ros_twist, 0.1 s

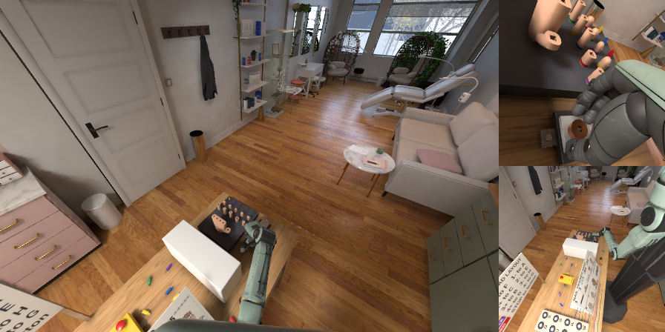R 61 -565 889, 0 0 -100, 39 -92 0, 33, tips 19 30 149, 31 82 149, 8 83 150, -14 48 80. Base. Head -86 40. Camera 36 -85 1817, 5 -76 -64, -100 -7 0

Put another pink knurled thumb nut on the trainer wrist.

twist: {linear: {x: -0.001, y: 0.009, z: 0.138}, angular: {x: 0.00, y: 0.00, z: -0.09}}
gripper: {position: 0.037}
thumb: {thumb_x: 0.005, thumb_y: -0.032, thumb_z: 0.000}
index: {index_x: 0.000, index_y: 0.031, index_z: 0.010}
middle: {middle_x: 0.000, middle_y: 0.021, middle_z: 0.000}
ring: {ring_x: 0.000, ring_y: 0.000, ring_z: 0.000}
cmd_vel: {linear: {x: 0.000, y: 0.000}, angular: {z: 0.00}}
head: {pan: 0.00, tilt: 0.00}
